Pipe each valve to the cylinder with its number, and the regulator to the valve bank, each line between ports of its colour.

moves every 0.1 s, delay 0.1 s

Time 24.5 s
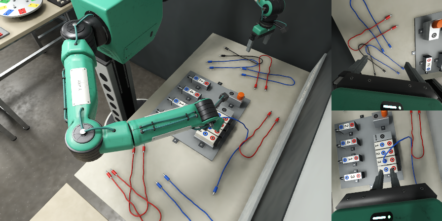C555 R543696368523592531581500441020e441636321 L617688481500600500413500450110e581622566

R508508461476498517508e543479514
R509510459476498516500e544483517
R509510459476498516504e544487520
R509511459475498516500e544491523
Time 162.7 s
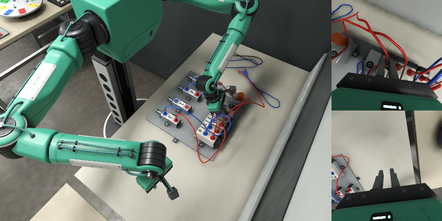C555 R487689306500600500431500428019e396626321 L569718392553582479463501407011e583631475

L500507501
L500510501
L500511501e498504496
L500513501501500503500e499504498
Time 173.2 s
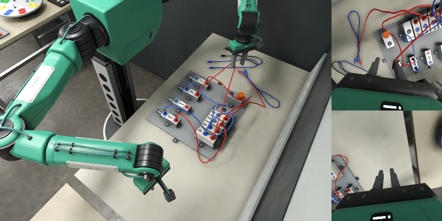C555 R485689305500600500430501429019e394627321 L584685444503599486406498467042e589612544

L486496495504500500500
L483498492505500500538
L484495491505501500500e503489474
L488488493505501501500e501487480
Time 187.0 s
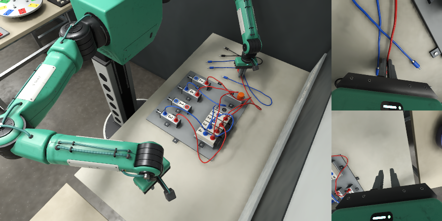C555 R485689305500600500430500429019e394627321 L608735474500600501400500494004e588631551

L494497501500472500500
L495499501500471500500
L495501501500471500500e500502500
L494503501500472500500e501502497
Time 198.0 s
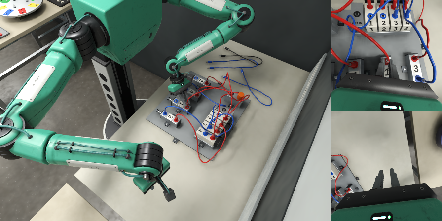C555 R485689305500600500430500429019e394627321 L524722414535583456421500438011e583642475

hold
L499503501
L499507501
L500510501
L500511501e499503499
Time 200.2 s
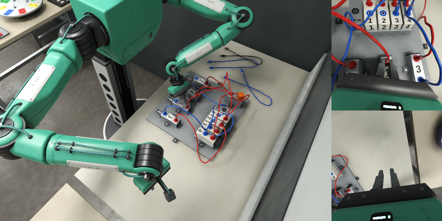C555 R485689305500600500430500429019e394627321 L524725414535583456421500438011e582644474

L499498502500500500510
L499498502500500500509
hold
L500499501
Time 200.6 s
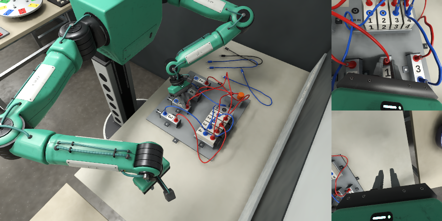C555 R485688305500600500430500429019e393627321 L524725414535583456421500438021e582644474

hold
hold
hold
L495490506
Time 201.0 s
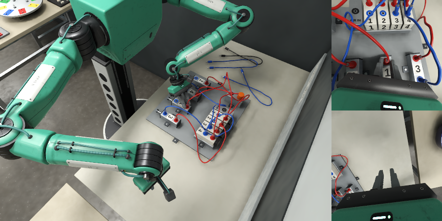C555 R485689305500600500430500429019e394627321 L524725414535583456421500438020e582643474

L491478511
L490467514502500502500e503480501
L490459514506500505500e505469503
L493453509513500510500e508460510
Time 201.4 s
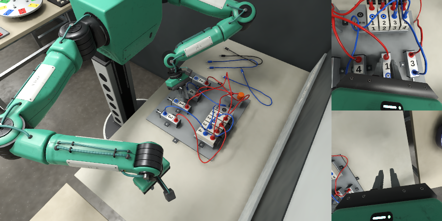C555 R485689305500600500430500429019e394627321 L520714418533585458421500438020e583639475

Re503498498 L497451505519500515500e509456517
Re503499498 L503452506521498518500e509459524
L510458511521497519500
L525472518519494518500
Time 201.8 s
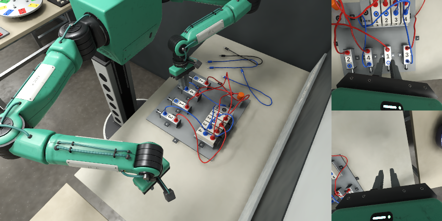C555 R485689305500600500430500429019e394626321 L520695421514598483422500437020e587622481

L539486525517491516503
L546497531515490514500
L548499532512491513503
L547499530511492513500e505506547
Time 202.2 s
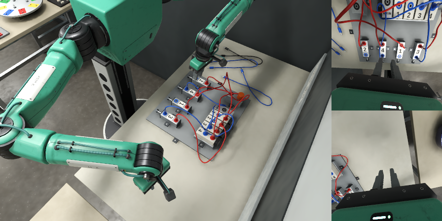C555 R485689305500600500430500429019e394626321 L537689431492599508431500428026e592620501

Re502504499 L547499530511492512500e502504540
L546499530510492512500e500506535
L546499530510492512505e499508531
L546498529509492512500e498506525
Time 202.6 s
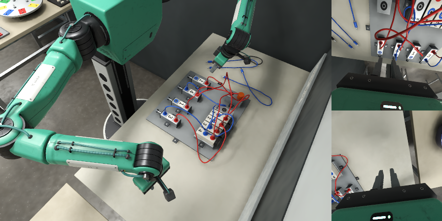C555 R485689305500600500430501429019e393627321 L558689443471593521440499420031e593623521

Re503500498 L546500529509492513500e498507521
L546503528508492513500e499510513
L544509527508492513503e499512508
L537523524508492513500e500518498
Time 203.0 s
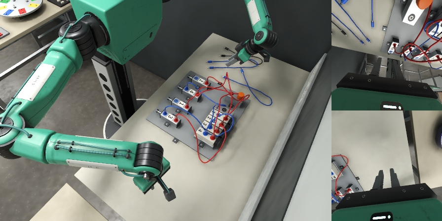C555 R485688305500600500430500429019e394626321 L578690455451582527450499413034e593626531

L531535520507493512500e501522490
L526543516506494511500e500525486
L522546514505494510500e500529481
L520546513505494510500e498530478
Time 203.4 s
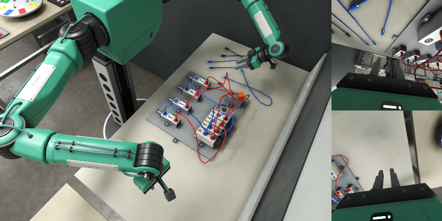C555 R485688305500600500430500429019e394627321 L592705463433569529460499408034e593635529

L518543512504495509500e497531475
L514532509503496506500e497525477
L509523507502497504500e497518482
L503511504
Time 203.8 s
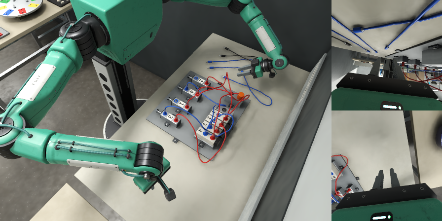C555 R485689305500600500430500429019e393627321 L599721467423558527467500406034e592646521

L500503502500500500500
L499499500
hold
hold
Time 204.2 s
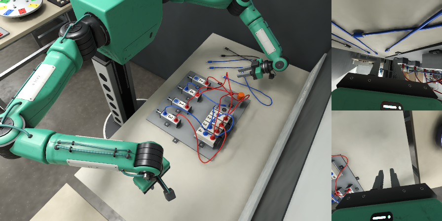C555 R485688305500600500430500429019e393627321 L600723468422557527468500405034e591649519

hold
hold
L500499500
hold
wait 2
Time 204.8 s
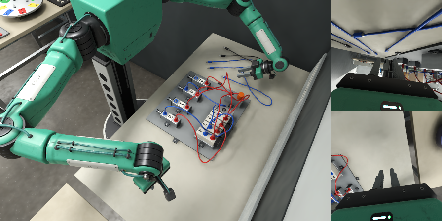C555 R485689305500600500430500429019e393627321 L600723467422557527468500405034e591649518

L490504504
L481509507500501500497
L475513509
L473514509
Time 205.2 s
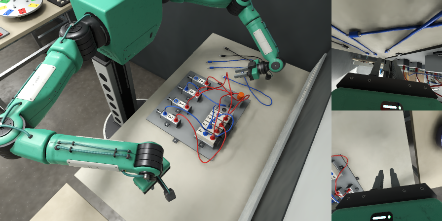C555 R485689305500600500430500429019e393627321 L595726469423557527467500406031e591649521

L476516509
L482517507
L490516503
L496514501
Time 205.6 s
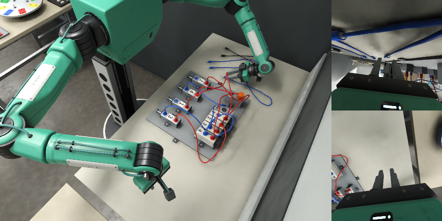C555 R485688305500600500430500429019e393627321 L586732472423557527467500406031e590652527

L499508501
hold
hold
L500501501500500500469
hold
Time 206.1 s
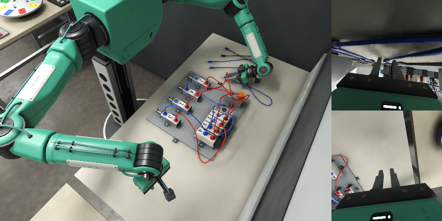C555 R485689305500600500430500429019e394627321 L586736472422557527467500406031e589654526

hold
hold
L499501502
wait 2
L499488501500500499500e502490502
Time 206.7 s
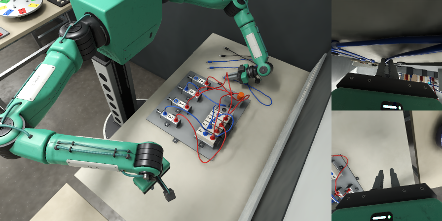C555 R485689305500600500430500429019e394627321 L586736472422557527467500406011e589654526

L498474500499501498500
L496460494498503494500
L494452488496506490500
L493448483495508487500e504466509
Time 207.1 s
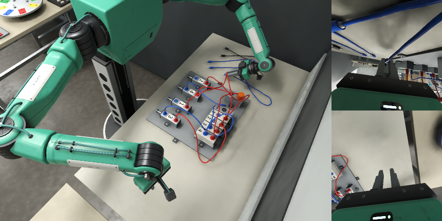C555 R486689305500600500430500429019e394627321 L585727471425560528465500406011e591648530

L492446481494508486500e504466504
L492446480493508486500e503467502
L491448480492509486500
L489452474491510484500
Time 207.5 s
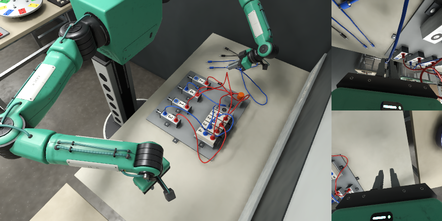C555 R485689305500600500430500429019e393627321 L582704463443577529454500411011e592633533

L487460466489511482500
L484475456487512481500
L481488448485513481500
L480497444484514481500e502490461
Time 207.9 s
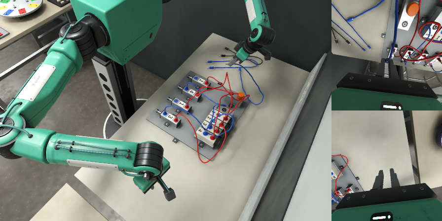C555 R485688305500600500430500429019e394627321 L576687448470593522440500420011e593623528

L480500443483513481500e501491460
L479501443481513482500e500497463
L478501443480514484500e498500462
L478506443479514484500e497506463
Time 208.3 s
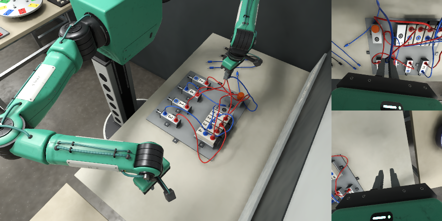C555 R485688305500600500430500429019e394626321 L569687426497600505427501432011e593619512

L480512446479513485500e496511466
L483525452478513487500e497522475
Re503501499 L486536460479513488500e497533482
L490542470482511490500e497539488
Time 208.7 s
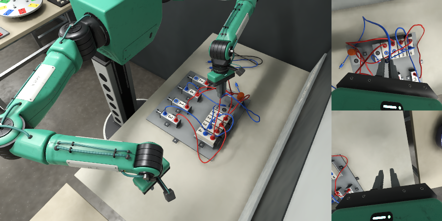C555 R485689305500600500430501429019e394627321 L558692400518594469414500450011e592624498

L493543481486507493500e497538494
L496536491492504497500e496529495
L499528498
L501516502
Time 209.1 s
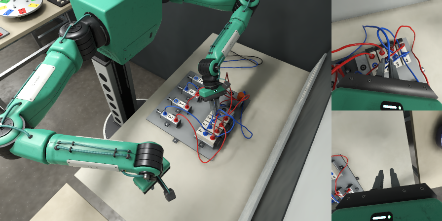C555 R485689305500600500430500429019e394627321 L554709390522583449408500461011e590638494

hold
hold
hold
L500500501
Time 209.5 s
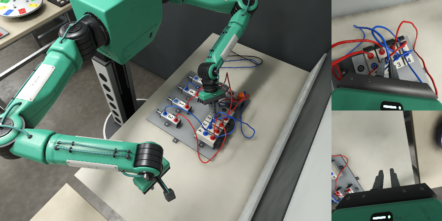C555 R485689305500600500430500429019e394627321 L555713390522583449408500461011e590641494

hold
hold
L500500502
hold
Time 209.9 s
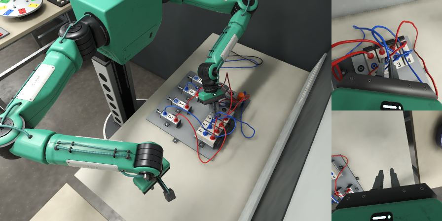C555 R485689305500600500430500429019e394627321 L555713389522583449408500461011e590641494

hold
hold
hold
L501503501
L501506500
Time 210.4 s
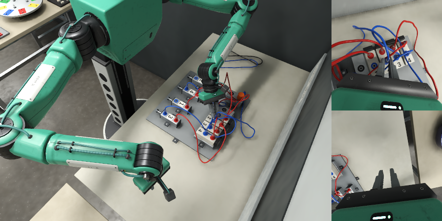C555 R485689305500600500430500429019e394627321 L555713390522583449408500461011e590641494

L500506501
L500505501
L500504502
L500503502
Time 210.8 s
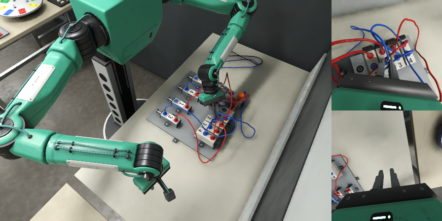C555 R485689305500600500430500429019e394627321 L555716389522583449408500461011e589643494

L500502502
L500502501
hold
hold
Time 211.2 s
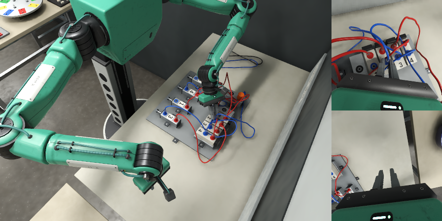C555 R485689305500600500430500429019e394627321 L555717389522583449408500461011e589643494

hold
hold
L500504501
L500508502
